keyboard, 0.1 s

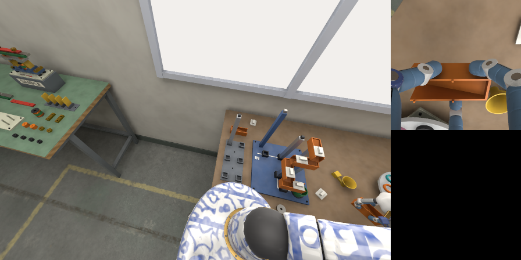R 720 729 96, 1 100 0, -4 0 100, 43, tips 0 -28 146, 24 13 146, -29 17 147. Base. Camera 815, 0 82 57, 100 0 0

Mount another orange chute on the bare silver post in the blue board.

> a8 r19 w8 q2 x15 index 0 -3 -1
